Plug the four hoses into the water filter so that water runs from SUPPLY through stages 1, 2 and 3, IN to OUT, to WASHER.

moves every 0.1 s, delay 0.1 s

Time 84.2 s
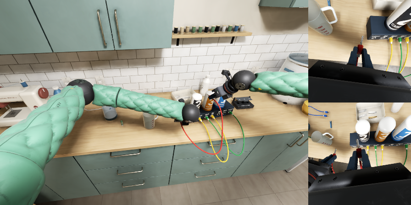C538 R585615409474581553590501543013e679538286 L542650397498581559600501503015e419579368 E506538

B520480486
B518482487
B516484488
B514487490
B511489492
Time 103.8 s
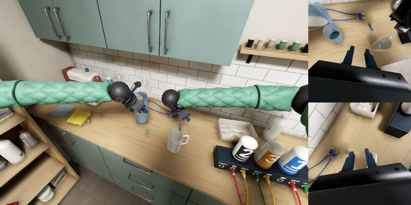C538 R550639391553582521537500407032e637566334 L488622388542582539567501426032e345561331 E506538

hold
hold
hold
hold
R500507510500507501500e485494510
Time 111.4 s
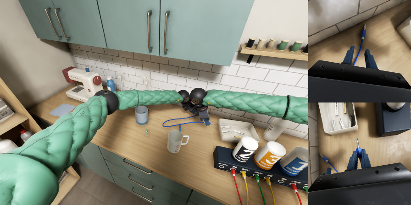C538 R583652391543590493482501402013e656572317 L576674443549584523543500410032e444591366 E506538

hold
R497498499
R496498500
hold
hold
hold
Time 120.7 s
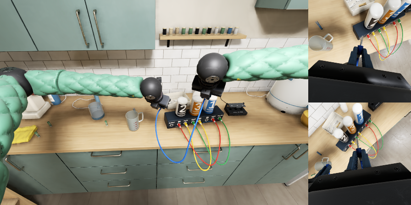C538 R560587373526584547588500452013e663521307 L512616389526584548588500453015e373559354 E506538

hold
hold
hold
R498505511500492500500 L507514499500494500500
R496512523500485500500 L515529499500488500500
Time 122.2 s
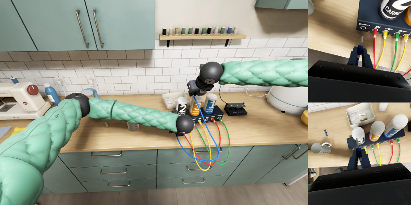C538 R554605402493585553599499515013e664533309 L534662387494584554599500510015e413593364 E506538

R491516532500481500500 L503527514500496500500e513516497
R491510527500481500500 L498519514501498499500e507510498
R493503523500481500500 L497511511
R495501520501481500500 L498506507
R495500519501481500500e489508513 L499502503500500500500
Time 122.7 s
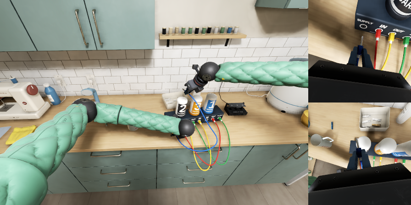C538 R551613419473585546586500551013e660538313 L536676393490584554598500519015e419600362 E506538

R495503518500481500500
R495510518500482500500
R495521517500483500500
R494528513500488500500
R495527507500494500500
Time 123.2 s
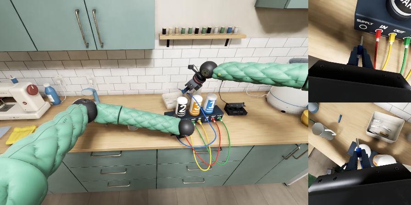C538 R549619429460585535566500576013e656544319 L536677394490584553598500519015e419600362 E506538

R497516501
R498505498
hold
hold
R499498499500499499500
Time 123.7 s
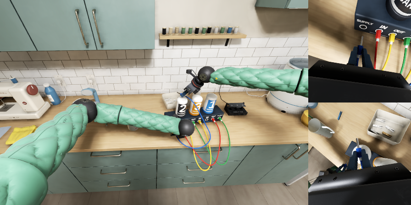C538 R548626430459585534563500577013e654549321 L536677394490584553598500519015e419600362 E506538

hold
R498499499500500500500 L499499500
R498498499 L499499500
L499499500
hold
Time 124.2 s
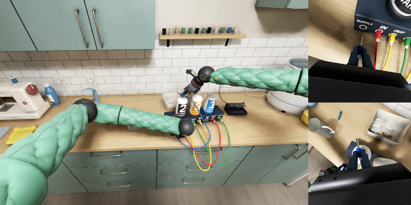C538 R548626430459585533563500578013e654549321 L536677394490584553598500519015e419600362 E506538

hold
hold
R498502498 L497501503
R498506498 L496504508
R498510497e493507507 L495505513
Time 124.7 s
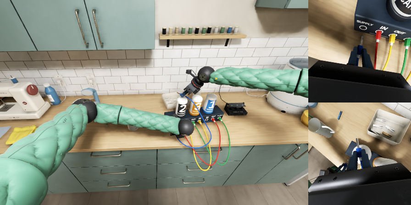C538 R548627430459585533563500578013e654549321 L536678395490584553598500519015e419601362 E506538

R498513497 L495504515
R498514498 L495501516
R498514498 L495500515
R498515498 L496498511
R498518498 L497499509
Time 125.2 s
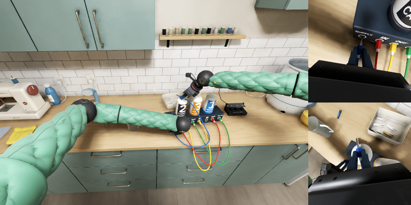C538 R548631431458584534563500578013e654551322 L534680403490584553598500519015e418601362 E506538

L498499506
hold
hold
L498499504
L497499507501500500500
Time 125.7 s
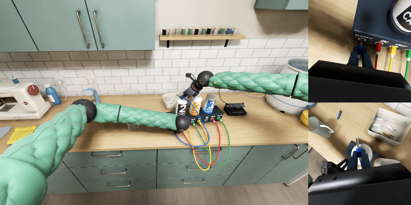C538 R548631432457584535563500578013e654552323 L534680406490584553598500519015e418601363 E506538

L495499511502500500500
L494499516503500500500
L493499518
L493498520502499501500
L492499520503499501500
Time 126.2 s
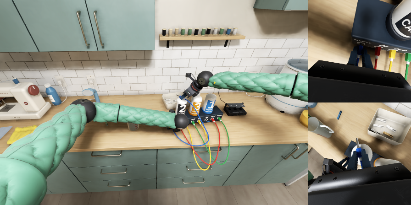C538 R548631433457583535563500578013e654552324 L533680410490584554598499518015e417601364 E506538

R499518498 L493499517504499501500
hold
hold
R499510498499500498500 L496499507502500500500e503496502
R499503498500500499500 L498499501500500500500
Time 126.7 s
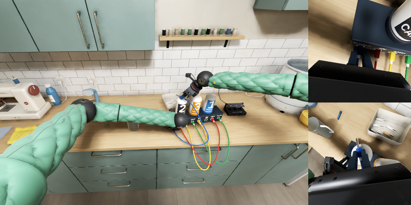C538 R548631433457583535563500578013e653553325 L532680412490584554598500519015e417601365 E506538

R499498498 L499498500
R499495498 L498499499500500500517
R498494498501500500500 L498499500
hold
L499497497
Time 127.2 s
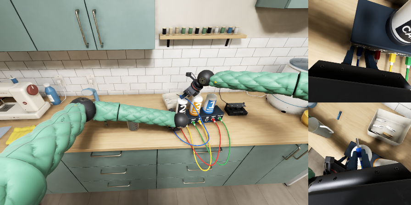C538 R548630430457583535563499578013e654551320 L532680410490584553598500519032e417599362 E506538

R500495495 L499494495
R505484492500503500500 L502483489500501500500
R513473487499506500500 L505469483500502500500
R525475477499510499500e516484482 L509456481501506500500
R536485468499514499500 L513449483501510500500
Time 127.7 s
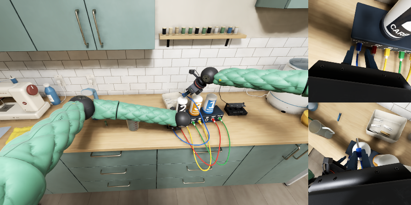C538 R552623426459583537567500574013e658548317 L534671405491584554599500516032e416597362 E506538

R543496465499515499500 L518448489501514500500e503473508
R545502467498514499500 L522448497500516500500e507468509
R546506471499512499500 L527451506500515500500
R547510473499510499500 L530454512500514500500
R548515475499509499500 L533458518501511500500
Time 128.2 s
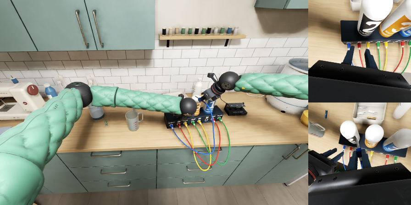C538 R572622413470584544582500557013e673544299 L544648403504583555600500494032e417581367 E506538

R546520476499509499500e517511471 L535461522501509500500
R540529479499510499500e513512477 L537465523501508500500
R533536483499510499500e508515486 L538468524500508499500e535485505
R525545486499511499500e503520496 L540471526500508499500e540486504
R519548491499511500500e499519504 L541474527501508499500
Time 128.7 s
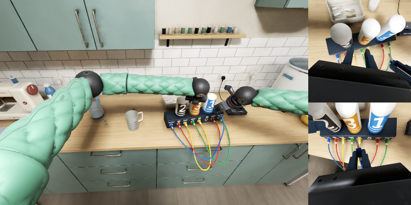C538 R596637401479585548592500540013e682550281 L565627416514583554597500475032e429571371 E506538

R513553494499511500500e495523510 L542479527501508500500
R511554498499510499500e492524516 L544479528501509500500
R507549503500508499500e490524519 L544484527501509499500
R504543508500507500500e487523523 L544487528501509499500
R501534511500505500500e486519524 L542496527501508499500
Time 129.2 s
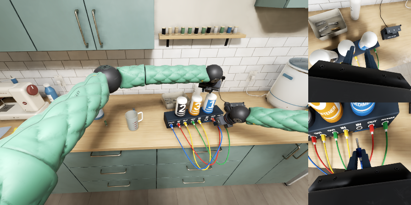C538 R602665400488586549597500523013e681560283 L588618431522583552592500461032e450565371 E506538

R499525512500503499500 L538507524501507499500
R497518512 L527518518501506499500
R496512510 L515523511
R497505505 L503517504501501500500
R498500501500500500500
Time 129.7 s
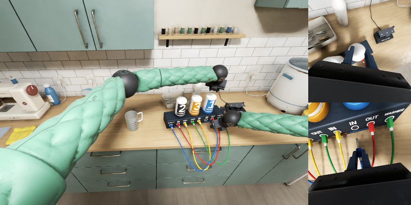C538 R602677406490586549598500520013e676567291 L603625441528582550588500452032e467568368 E506538

hold
R499498498
R499498498
hold
hold
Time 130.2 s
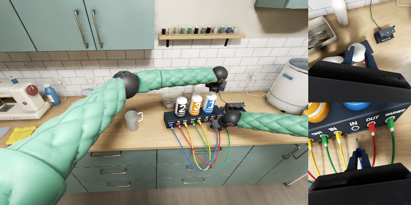C538 R602677407490586549598500519013e676568291 L603625441528582550588500452032e468569368 E506538

R499499500
hold
hold
R499498498
L499498498
R498500501 L499500498
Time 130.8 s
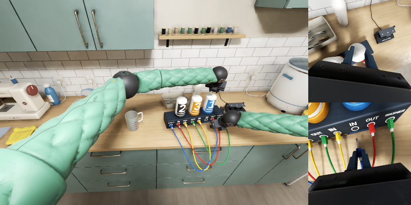C538 R602677407490586549598500519013e676568291 L603626441528582550588500452032e468569367 E506538

R497503505499500500500 L499504499
R496505511498501500500 L499508499
R495506515498501499500e483503526 L499512499
R494505517 L499514498
R495501516 L498514498
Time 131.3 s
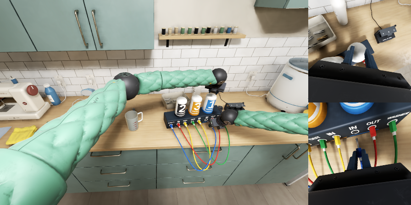C538 R601679411491587548598500519013e673568297 L603629441528582550588500452032e469571367 E506538

R495498513500500500500 L498512498
R497498509 L499515498
R498499507 L499517498498500500500
hold
hold
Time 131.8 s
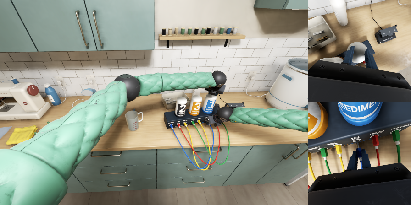C538 R601680418492588547598500518013e669569303 L604631442528580552587501451032e470573368 E506538

hold
R498498502
R497498505501500500500
R496498510502500501500
R496498514
